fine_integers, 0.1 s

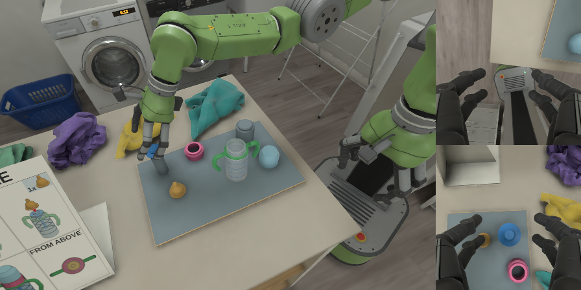R 715 -404 149, 47 -17 -87, -34 -94 0, 77, tips 18 -46 147, 18 46 147, -18 46 147, -18 -47 147. L 453 1 166, 0 -1 -100, -22 -98 1, 67, tips 18 42 147, 18 -41 147, -18 -41 147, -18 42 147. Base. Camera 802 7 563, -38 -51 -77, -75 66 -7
71492,-40411,14867,29053,-5060,7804,7679,1843,-4648,14685,1842,4631,14685,-1842,4623,14652,-1842,-4668,14651,45309,98,16562,31106,-3445,50,6708,1842,4159,14669,1842,-4149,14658,-1842,-4149,14658,-1842,4160,14669,0,0,0

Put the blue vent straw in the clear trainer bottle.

71594,-40437,14463,29042,-5052,7832,7607,1843,-4510,14685,1842,4549,14685,-1842,4490,14652,-1842,-4535,14651,45298,118,16562,31101,-3443,52,6802,1842,4145,14671,1842,-4172,14661,-1842,-4172,14661,-1842,4170,14661,-12,14,0
